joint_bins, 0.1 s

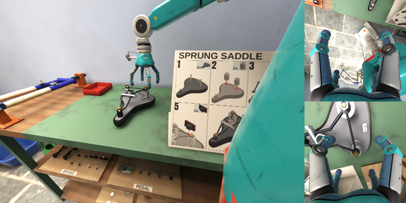R joints 87 75 -101 94 -78 66 -27, 474 -401 125, 0 1 -100, -51 -86 0, 110, tips 0 -62 123, 62 0 123, 0 62 124, -62 0 123. L joints 134 21 -82 43 -51 113 -32, 420 -9 525, 0 0 -100, 0 -100 0, 126, tips 0 73 123, 73 0 123, 0 -73 123, -73 0 123. Torso joints 516. Base. Head -49 29. Camera 136 -68 277, 58 -66 -48, -75 -66 0

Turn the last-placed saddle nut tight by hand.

127 128 129 130 125 129 110 194 128 128 128 125 128 128 128 125 128 131 128 128 128 128 128 128 128 128 128 255 128 128 128 128 128 128 128 128 128 128 128 128 128 128 128 128 128 128
